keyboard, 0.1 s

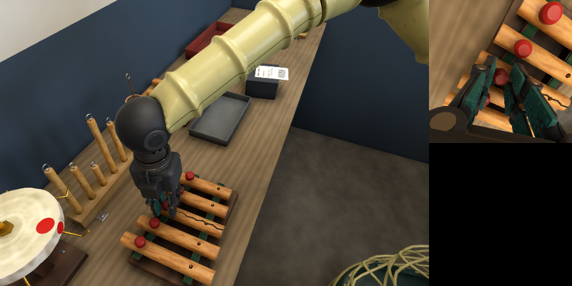R -107 510 295, 1 100 -1, 98 -1 -17, 23. Base. Camera 592, 0 73 68, 100 0 0

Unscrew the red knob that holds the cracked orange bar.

> x13
